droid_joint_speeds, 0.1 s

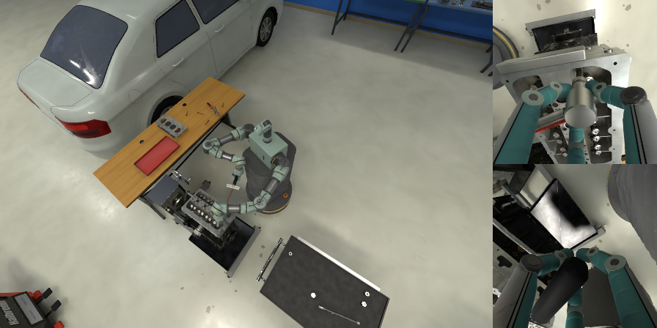R joints 98 14 -100 139 110 -107 33, 336 -38 903, 25 -1 -97, -58 80 -16, 4, tips 0 -10 146, 9 5 147, -8 5 146. L joints 93 24 -83 62 120 -115 -69, 659 203 977, 14 2 -99, 79 59 13, 14, tips 0 24 146, 10 -5 146, -10 -3 146. Torso joints 321. Base. Camera 645 712 2515, -24 -44 -87, -79 61 -9

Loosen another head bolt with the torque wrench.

[-0.10, 0.41, 0.11, -0.01, -0.06, -0.02, -0.67, 0.98, 0.000, 0.000, 0.000, 0.000, 0.000, 0.000, 0.000, 0.000, 0.000, 0.04, -0.06, -0.07, -0.06, 0.04, -0.01, 0.28, 0.81, 0.000, 0.000, 0.000, 0.000, 0.000, 0.000, 0.000, 0.000, 0.000, 0.000, 0.000, 0.000, 0.00]
